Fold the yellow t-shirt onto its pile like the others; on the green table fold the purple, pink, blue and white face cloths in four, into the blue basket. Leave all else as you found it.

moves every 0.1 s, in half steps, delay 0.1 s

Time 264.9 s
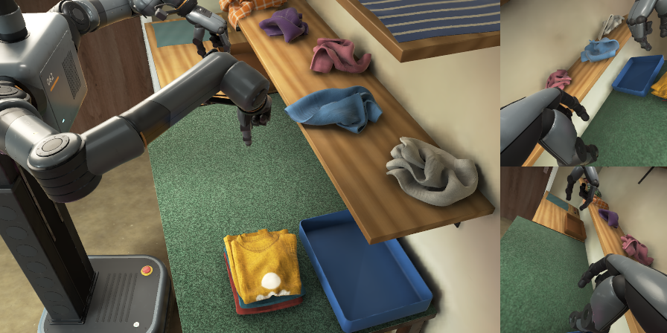C543 R498670468500600501521499598025t517518623i526575625m506544575r487541566e422626388 L472660542508600499401508512025t517482623i526425625m506456575r487459567e403654615

B500500565
B500500557
B500500547
L500500496 B500500536
R502500496 L502500496e497492503 B500500523
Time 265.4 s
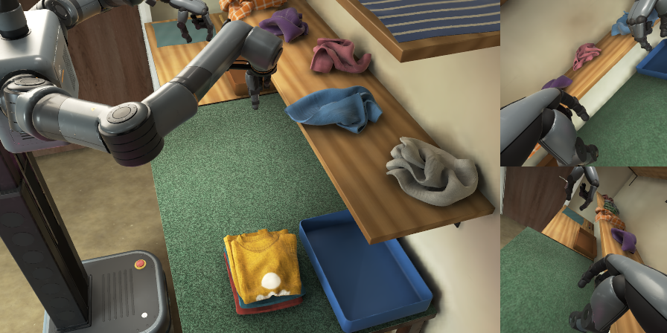C543 R501670501500600500499500600025t517518623i526575625m506544575r487541566e446625408 L458660568509600501401509490025t517482623i526425625m506456575r487459567e373654624

R502500496500500500500 Le494488504 B500500510
R500500494 L502498496e486456507
hold
hold
hold
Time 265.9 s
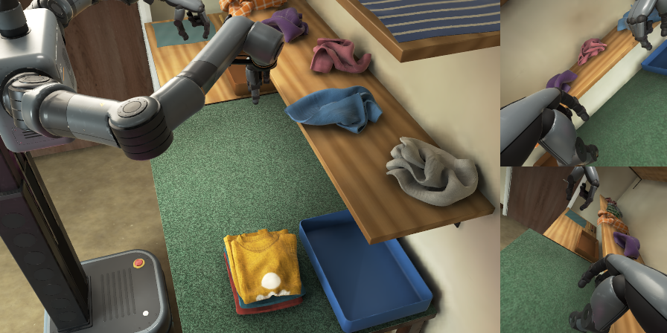C543 R501670505500600500496500600025t517518623i526575625m506544575r487541566e449625412 L457660571508600501401508487025t517482623i526425625m506456575r487459567e366647626

hold
R491504490500504500500 L509492506500496500500t500502500i500498500
R481510473500508500500 L518482509500492500500t500508500i501493500
R469516453500512500500 L529470514500488500500t500513500i501487500
R462522439500516500500 L540464518500484500500t500514500i501487500
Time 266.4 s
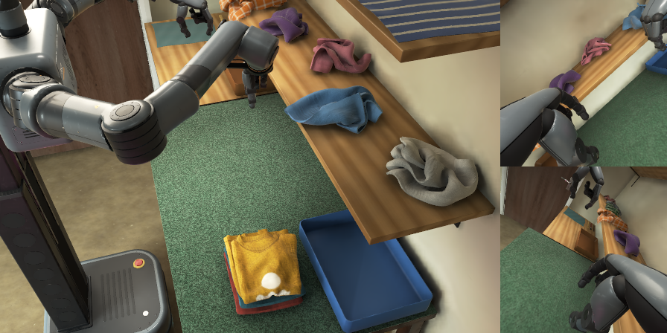C543 R498672501500600500500500600025t517518623i526575625m506544575r487541566e447625409 L459658573508600501402508483031t517486623i527420625m506456575r487459567e368647625

R461528432500520500500 L549464524500482500500
R461532430500520500500 L553466528501480498500
R466534430499520502500 L559476530501478498500
R471538428499522502500 L561488531501478498500
R476542427499520502500 L563496530501480498500
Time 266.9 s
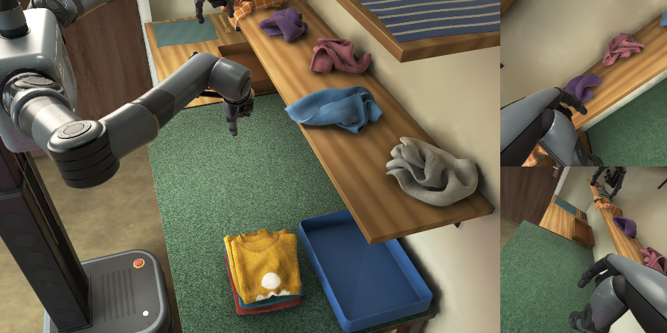C543 R488680482500600500519500598025t517518623i526575625m506544575r487541566e430622392 L474649580508600503407508465049t517498623i528410625m506456575r487459567e382644622

R480544427500516500500 L564500528503480497500
R484546429500516500500 L565500526504480495500
R487548430500514500500 L565500526502482494500
R492548434500514500500 L563500526502484494500
R496546440499512502500 L557500523502484494500
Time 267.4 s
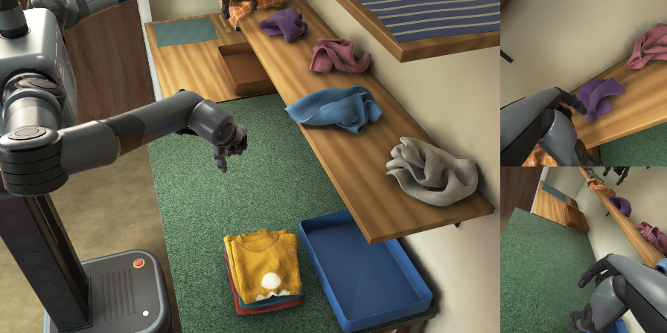C543 R483693462501600500534500594025t517518623i526575625m506544575r487541566e414618384 L492649588510599506415511449049t517498623i528410625m506456575r487459567e394644616

R497538454499510502500 L546500519502488496500
R500526468500506500500 L532500511501492498500
R500514485500502500500 L515500506501496498500
R500502496500502500500
hold
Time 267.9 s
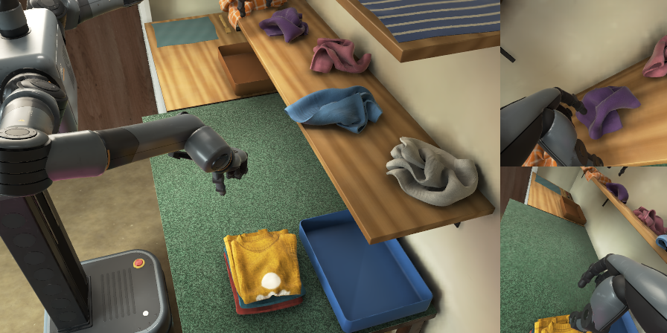C543 R483701453500600500541500591025t517518623i526575625m506544575r487541566e409617382 L501649592511599508420513442049t517498623i528410625m506456575r487459567e402643611

hold
L500500500
hold
R502502501
hold
hold
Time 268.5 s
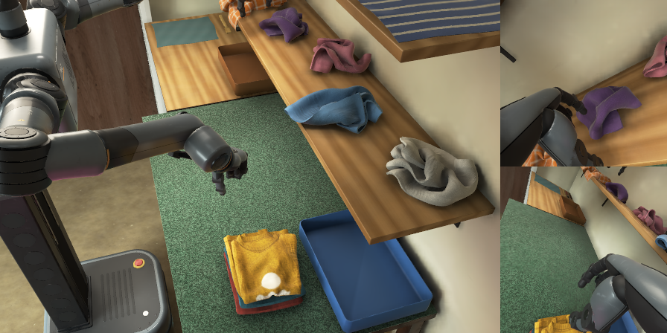C543 R483700453500600500541500591025t517518623i526575625m506544575r487541566e409617382 L501649592511599508420514442049t517498623i528410625m506456575r487459567e402643612

hold
L506500496500502500500t500493500i500506500
L515500489500506500500t500488500i499511500
L525500482499510502500t500488500i499512500
L531502478499512502500t500496500i500503500
L535502478499514502500t500501500i500501500
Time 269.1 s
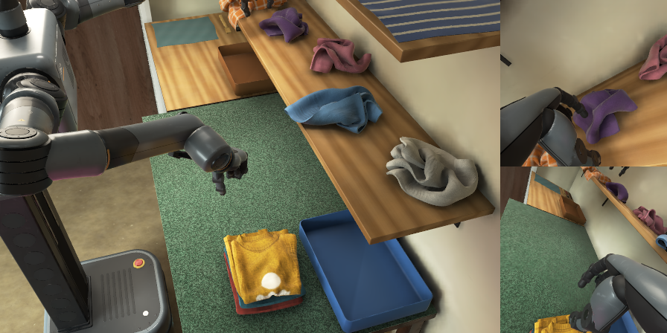C543 R483701453500600500541500591025t517518623i526575625m506544575r487541566e409617382 L504649590511599507417513445034t517488623i527419625m506456575r487459567e404643610

L538502475500516500500t500498500i500502500e520490482
L537504478500516500500
L535506482499516502500t500498500i500503500
L535508484497518501500t500493500i499508499m500500498r500500498
L534510486497516501500t500499500i500501500m500500501r500501500
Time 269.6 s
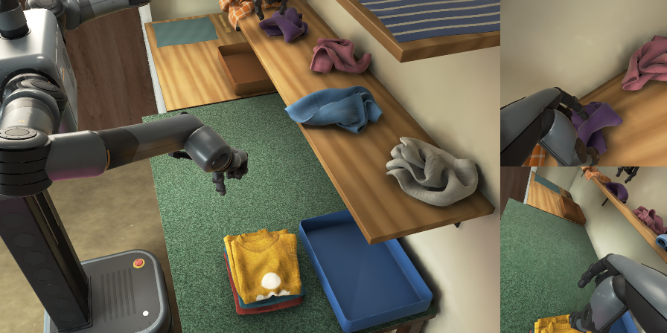C543 R483701453500600500541500591025t517518623i526575625m506544575r487541566e409617382 L514650584510599505410511458030t517486623i526422625m506456575r487459567e410641604

L534516490500510500500i500498500m500500501
L535522493500506500500m500500501r500500501
L531532493
L524538495
L513542499
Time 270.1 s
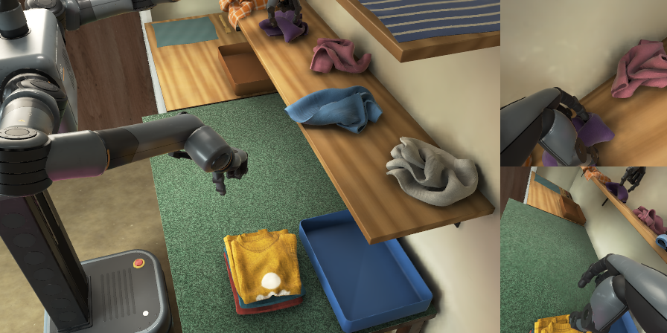C543 R483701453500600500541500591025t517518623i526575625m506544575r487541566e409617382 L524656581509600503406510466029t517485623i526423625m506456575r487460567e415641598

L506540500
L500530500
L498522499
L500510500
hold
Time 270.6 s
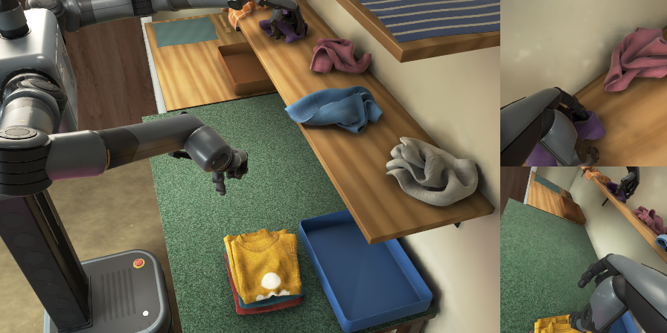C543 R483701453500600500541500591025t517518623i526575625m506544575r487541566e409617382 L526665581509600503406510466029t517485623i526422625m506456575r487460567e415646598

hold
hold
Lt500494500i500505500
L500502500
Li500505500
Lt500496500i500505500
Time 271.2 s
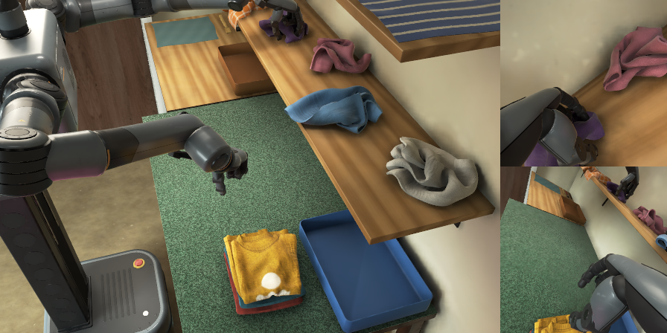C543 R483701453500600500541500591025t517518623i526575625m506544575r487541566e409617382 L526666580509599503406510466022t517480623i526426625m506456575r487460567e415646598

Lt500497500i500505500
Lt500497500i500505500
Lt500497500i500505500
Lt500497500i500505500
Lt500496500i500505500
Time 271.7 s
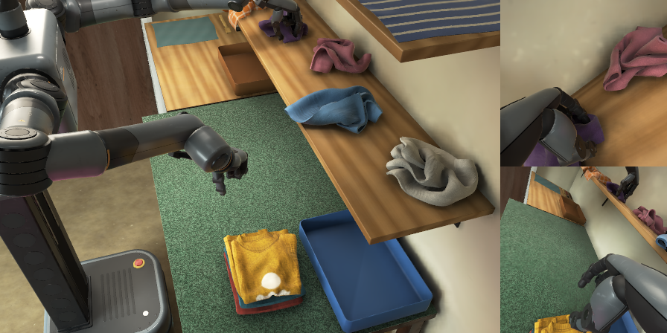C543 R483701453500600500541500591025t517518623i526575625m506544575r487541566e409617382 L526666580509599503406510466015t517476623i525433625m506456575r487460567e415646598

Lt500496500i500506500
Lt500496500i500506500
Lt500496500i500506500
Lt500496500i500507499
Lt500496500i500507499
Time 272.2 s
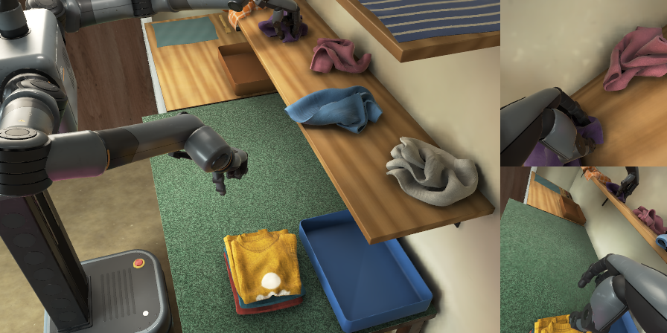C543 R483701453500600500541500591025t517518623i526575625m506544575r487541566e409617382 L526666580509599503406510466006t517471624i525440625m506456575r487460567e415646598

Lt500496500i500506500
Lt500495500i500505500
Lt500495500i500506499
Lt500494500i499507498
Lt500493499i499507498
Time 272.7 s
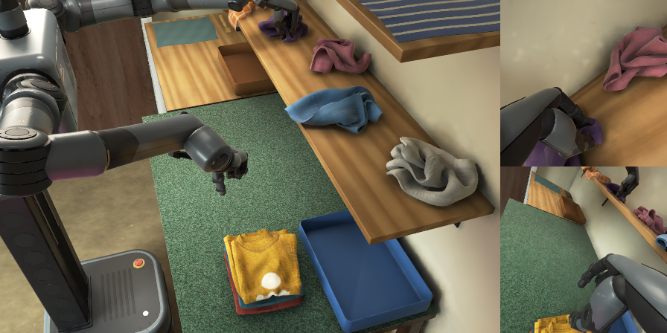C543 R483701453500600500541500591025t517518623i526575625m506544575r487541566e409617382 L526666580509599503406510466000t517467624i524446626m506456575r487460567e415646598

Lt500494499i500502499
Lt500492498i499507498m500500499
Lt501487496i499512495m500500497r500500497
Lt502484494i499517493
Lt502483494m500500497r500500497
L499502502t502484495m500500497r500500497
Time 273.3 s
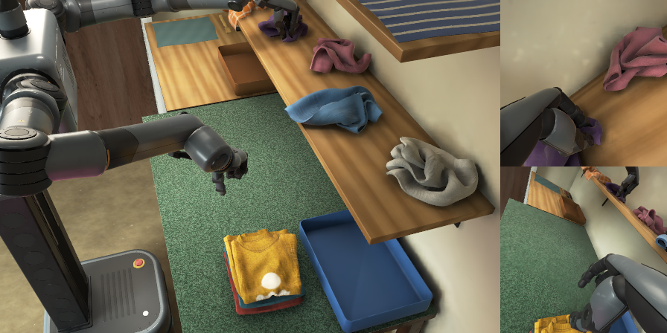C543 R483701453500600500541500591025t517518623i526575625m506544575r487541566e409617382 L526666580509599503406510466000t517465624i524447625m506456572r487460564e415646598

Lm500500497r500500497
L500502500m500500497r500500497
L500504500m500500497r500500497
Lm500500497
Lm500500497r500499497
